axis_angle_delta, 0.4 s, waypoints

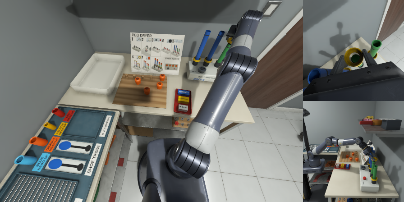R 750 -397 291, 63 -36 -69, -50 -87 -1, 57. Base. Head 0 56. Camera 13 152 643, 56 0 -83, 0 -100 0

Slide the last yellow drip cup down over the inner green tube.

position: -0.2 -0.1 -10.5; gripper: 5.3
